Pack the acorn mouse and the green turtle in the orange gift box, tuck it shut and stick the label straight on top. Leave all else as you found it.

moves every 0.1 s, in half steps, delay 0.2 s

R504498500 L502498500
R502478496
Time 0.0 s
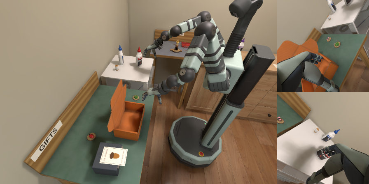C542 R525630501500600500410500543080t513490603i518589604m503590605r489590602e613562508 L523645393500600500590499456081t513510603i518411604m503410605r489410602e578554414

R501448488
R499426482 L504498500
R499414478
R501436486
R504474502
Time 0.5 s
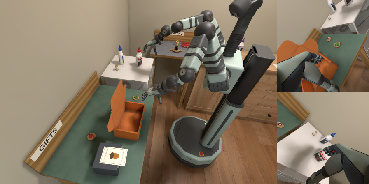C542 R524618498500600500410500543080t513490603i518589604m503590605r489590602e614560504 L523645393501600500590499456081t513510603i518411604m503410605r489410602e578554414

R505514518
R507544528
R507544524
R506522510
hold
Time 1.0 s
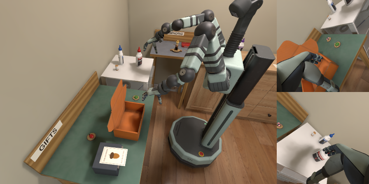C542 R525618501500600500410500543080t513490603i518589604m503590605r489590602e615559504 L523645393501600500590499456081t513510603i518411604m503410605r489410602e578554414

hold
hold
hold
R504498504
R506498504
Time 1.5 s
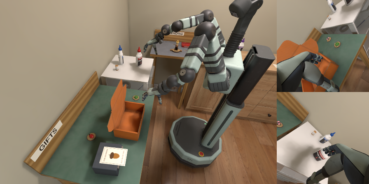C542 R525620501500600500410500543080t513490603i518589604m503590605r489590602e615559505 L523645393501600500590499456081t513510603i518411604m503410605r489410602e578554414

hold
R504498502
hold
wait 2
R504488500e496494502 L502488502e498492502
R504474500e496478502 L504474502e498476502
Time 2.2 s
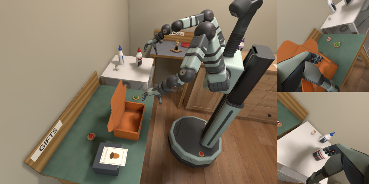C542 R525620501500600500410500543080t513490603i518589604m503590605r489590602e616559506 L523645393501600500590499456081t513510603i518411604m503410605r489410602e578554414

R504458502e498464500 L504458500e498462500
R504448502e498458496 L504446500e502456502
R502446500e498458496 L502444500e504456502
R502454500e496460498 L502454500e500458500
R502458500e496460500 L502458502e496460500
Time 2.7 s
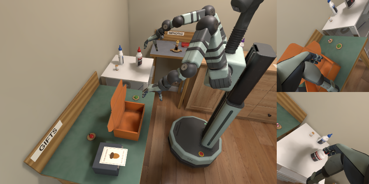C542 R525611502500600500410500543080t513490603i518589604m503590605r489590602e616552506 L523636393501600500590499456081t513510603i518411604m503410605r489410602e579546414

R502458500e496460500 L504458502e498460502
R504458500e498460500 L504458502e498460502
R504460502e498460502 L504458500e496460500
R504468502e494462504 L504468500e490464498
R504484502e494478504 L502484500e490478498
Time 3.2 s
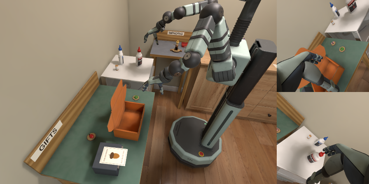C542 R525601501500600500410500543080t513490603i518589604m503590605r489590602e616540505 L523626393501600500590499456081t513510603i518411604m503410605r489410602e580535414

Le494496500
hold
hold
hold
hold
